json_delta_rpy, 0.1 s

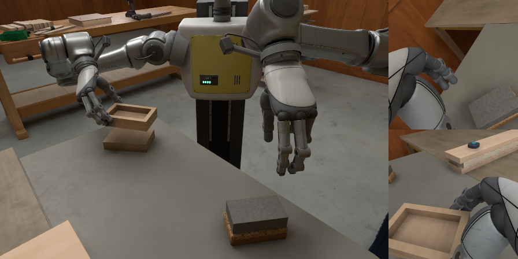R 430 -302 109, 8 61 -79, 99 -13 0, 79, tips 11 3 134, 26 99 136, 8 99 135, -11 46 60. L 691 92 174, 1 0 -100, -97 -22 -1, 77, tips 11 -4 134, 26 -98 136, 7 -98 135, -11 -43 71. Camera 1089 -11 455, -85 -9 -52, -8 100 -3

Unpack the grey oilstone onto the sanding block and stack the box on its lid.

{"right": {"position": {"x": -1.1, "y": -3.5, "z": -12.3}, "rotation": {"roll": 0.0, "pitch": -0.1, "yaw": 0.6}, "grip": 0.62}, "left": {"position": {"x": 0.4, "y": 0.5, "z": -0.2}, "grip": 0.74}}
